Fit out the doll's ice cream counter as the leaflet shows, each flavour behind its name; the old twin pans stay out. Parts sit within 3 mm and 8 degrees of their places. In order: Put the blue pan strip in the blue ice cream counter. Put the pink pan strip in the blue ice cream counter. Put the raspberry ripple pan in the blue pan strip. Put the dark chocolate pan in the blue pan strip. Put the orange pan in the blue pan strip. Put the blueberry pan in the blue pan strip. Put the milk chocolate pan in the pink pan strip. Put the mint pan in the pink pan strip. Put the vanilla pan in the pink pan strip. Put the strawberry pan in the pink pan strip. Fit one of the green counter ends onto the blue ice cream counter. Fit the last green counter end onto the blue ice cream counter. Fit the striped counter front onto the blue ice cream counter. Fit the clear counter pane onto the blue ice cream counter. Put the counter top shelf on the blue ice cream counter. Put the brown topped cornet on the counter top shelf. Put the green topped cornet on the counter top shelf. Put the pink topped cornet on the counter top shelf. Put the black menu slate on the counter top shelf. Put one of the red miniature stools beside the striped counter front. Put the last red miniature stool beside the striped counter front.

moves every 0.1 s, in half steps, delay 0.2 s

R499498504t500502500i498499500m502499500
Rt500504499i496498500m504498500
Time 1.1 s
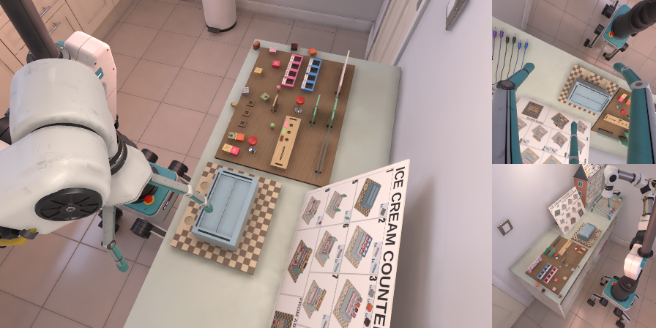C561 R453629297500600500540500592175t500404700i583548700m417548700e377584261

Rt500521505i491495502m509495502
Rt500521505i490495502m510495502
Rt500521504i490494502m510494502
Rt500521503i492495501m508495501
Rt500521501i493496500m507496500
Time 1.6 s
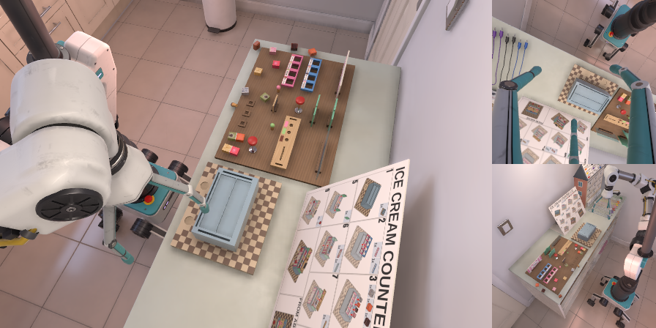C561 R453629297500600500540500592154t500422704i575543701m425543701e377584261

Rt500521501i494496500m506496500
Rt500521500i494496500m506496500
Rt500521498i494496499m506496499
Rt500520497i494497499m506497499
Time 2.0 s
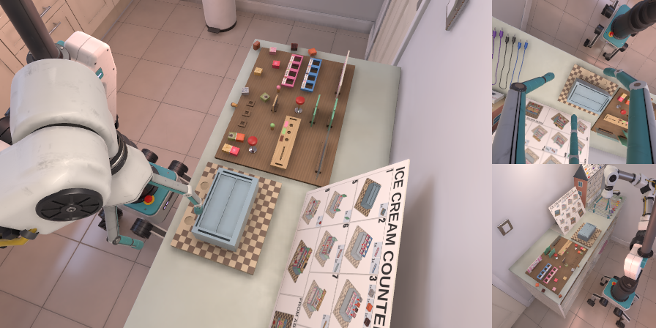C561 R453629297500600500540500592120t500449706i564537702m436537702e377584261

Rt500520497i494497499m506497499
Rt500520496i494497499m506497499
Rt500519495i494497499m506497499
Rt500519494i496497499m504497499
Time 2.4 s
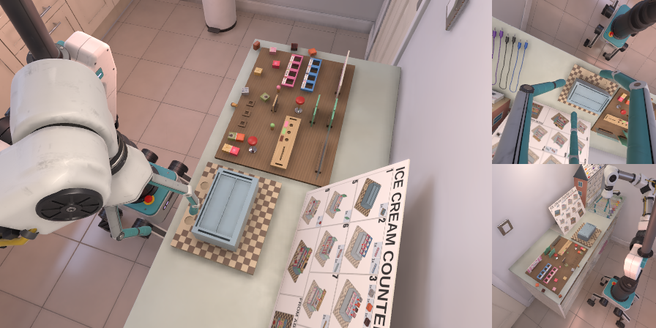C561 R453629297500600500540500592087t500480703i556532701m444532701e377584261

Rt500519492
Rt500518492
R497496505t500515493
R497494505
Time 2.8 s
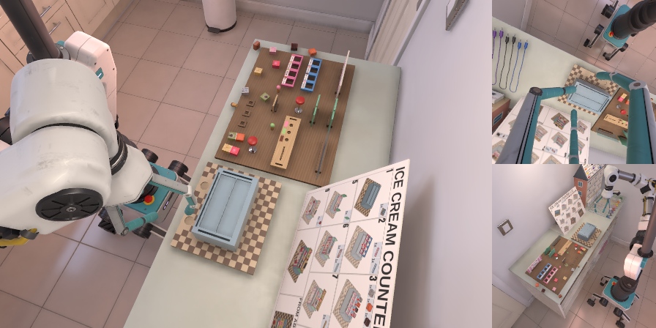C561 R453629297500600500540500592067t500502696i551529700m449529700e377584261

hold
R499496504
hold
hold
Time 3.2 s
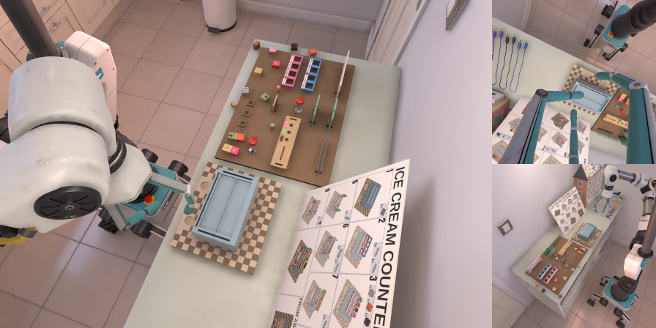C561 R453628297500600500540500592077t500517689i551529700m449529700e377584261

B500501500
B500507500
B501518500
B501531500
B502542501
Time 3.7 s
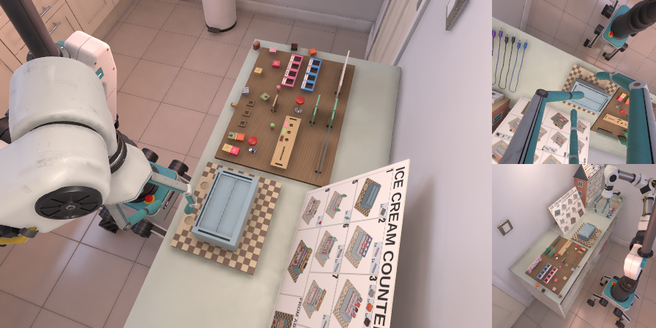C561 R454628298500600501540499592077t500517689i551529700m449529700e378584262

B502552501
B503558501
B503562501
B503564501
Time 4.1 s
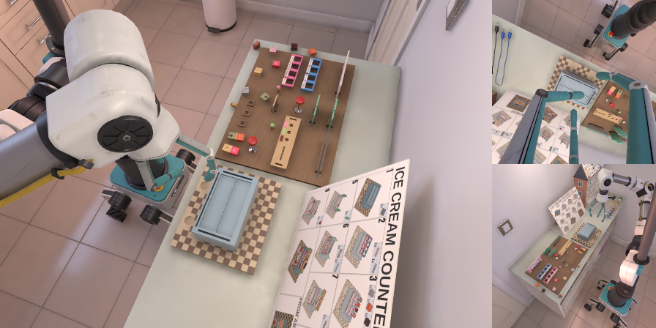C561 R463628316500600500539500592077t500517689i551529700m449529700e387583278

B502564501
B502562501
B502557501
B502550501
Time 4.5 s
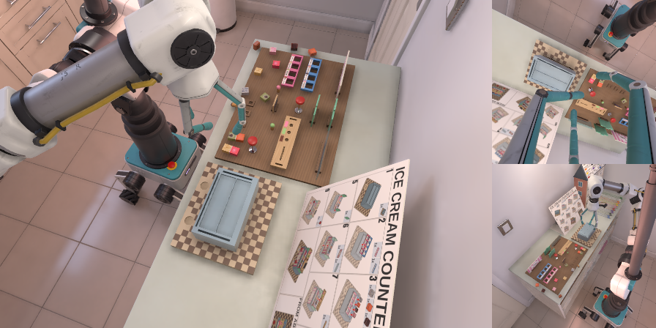C561 R475628342500600500539500592077t500517689i551529700m449529700e398583303

B502541501
B502531500
B501519500
hold
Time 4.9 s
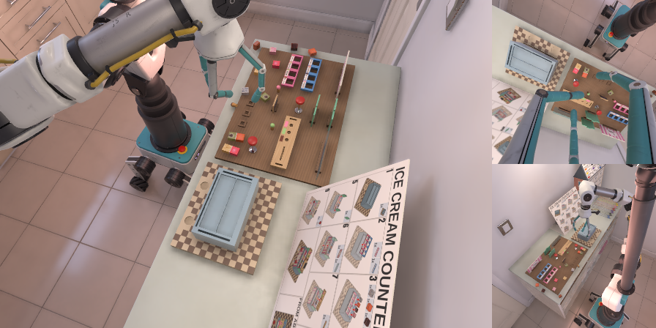C561 R484628361500600500539500592077t500517689i551529700m449529700e407584322

hold
hold
hold
hold
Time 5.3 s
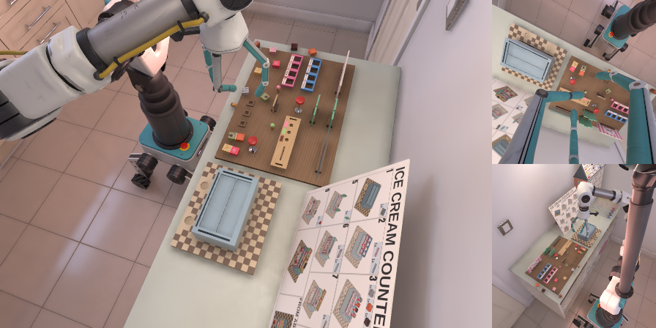C561 R485628362500600500539500592077t500517689i551529700m449529700e409585326

hold
R500494508 B500500500
R497486505e506510491
R495470505e511508486
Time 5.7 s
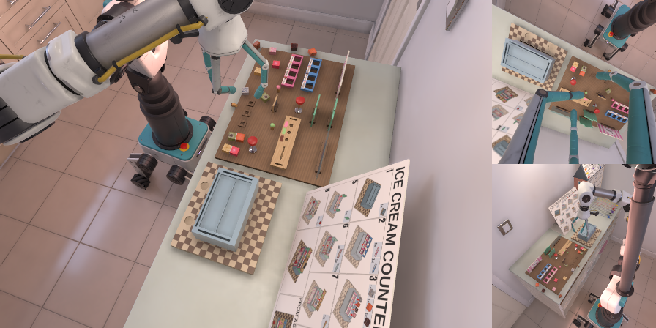C561 R485628363500600500539500592077t500517689i551529700m449529700e409584326

R495452505499500498500e513498487
R495438505e514486493
R495436505e515480497
R499442504e513478499
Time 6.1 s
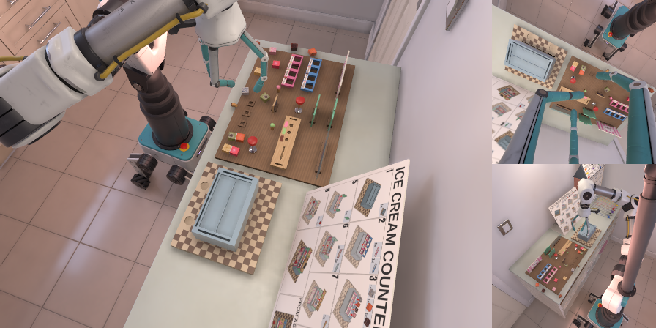C561 R485621363501600500539500592077t500517689i551529700m449529700e412583325

R500448502e508474500
R500450502e504470501
R499448504500500500500e504470501
R501448504e506470501
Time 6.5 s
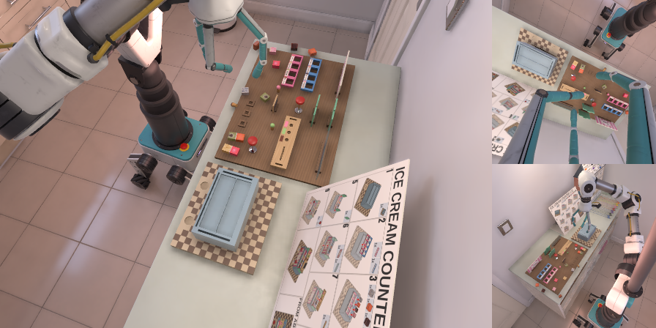C561 R484612363501600500539500592077t500517689i551529700m449529700e414579325

R501450502e506468501
R501450502e501462502
R502454500e497458503
R504464501500500500500e493460502
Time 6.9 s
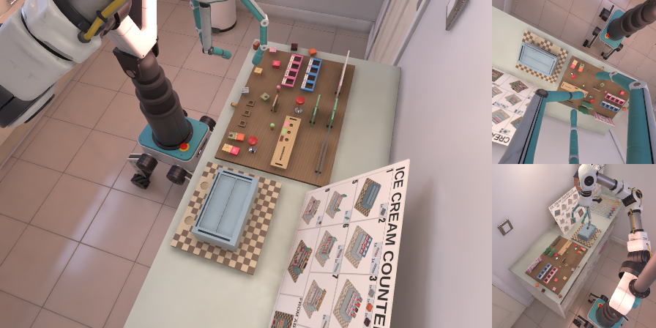C561 R485602363501600500539500592077t500517689i551529700m449529700e415571326

hold
R501492502500500502500
hold
hold
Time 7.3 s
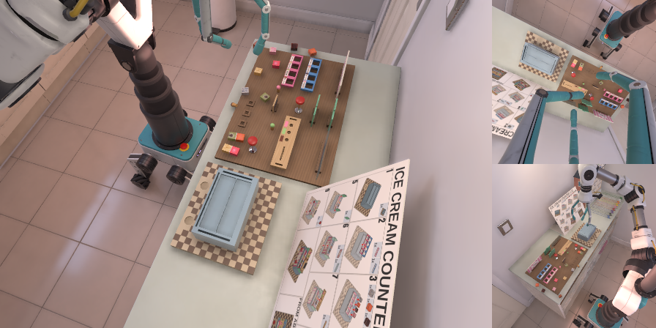C561 R485598363500600500539500592077t500517689i551529700m449529700e415566327

hold
R505500512500498498500
R515508522500492500500e505494503
R534520539500484500500e515480514
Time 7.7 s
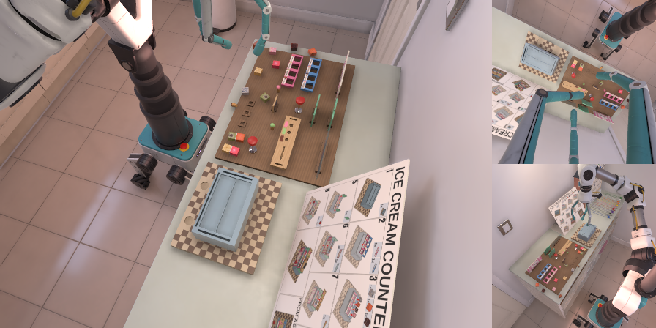C561 R485598363500600500539500592077t500517689i551529700m449529700e415566327

R547528554500474500500e525470524
R560536568500464500500e545482527
R569540574500456498500e561494529
R573542575500450498500
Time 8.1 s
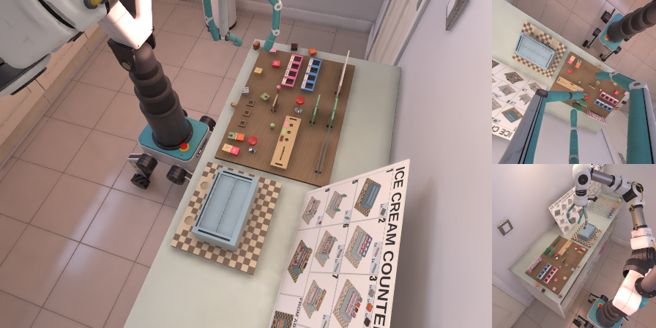C561 R493603371499600500526500597077t500517689i551529700m449529700e420561331

R571540574500446498500
R567540574500442498500
R567540574500440498500
R565540571500440498500
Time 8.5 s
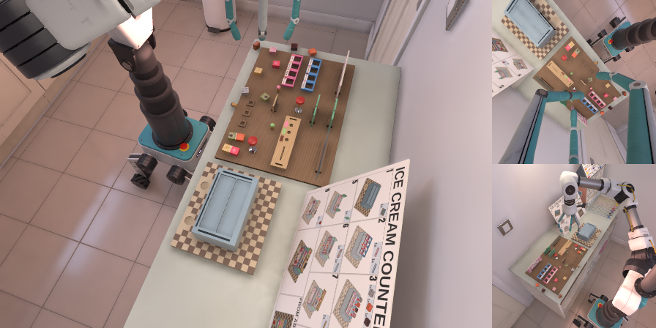C561 R504610382499600500498500600077t500517689i551529700m449529700e431561336

R563538571500440498500
R561540570500440498500
R564540569500440498500
R564542569500440498500
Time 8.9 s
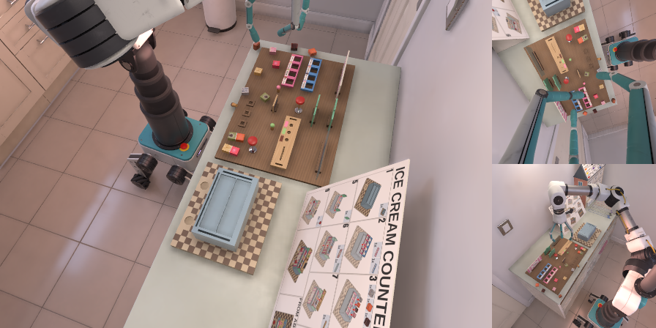C561 R516617394499600500462500592077t500517689i551529700m449529700e444564343

R564544569500440500500
R564548569500442498500
R563550571500442498500
R563556571500446498500
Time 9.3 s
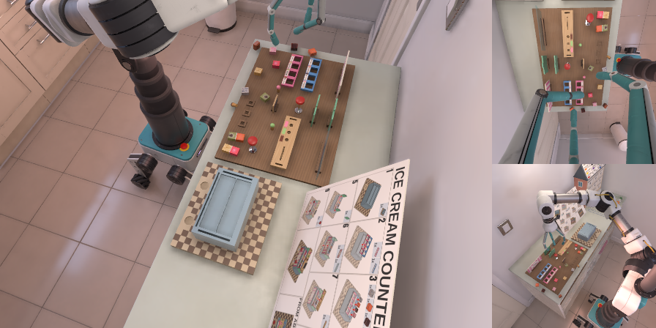C561 R528625405499600500431499572077t500517689i551529700m449529700e456569352

R562562568500448498500
R557568561500456498500
R546568550500462498500
R529556534499474498500e523528526
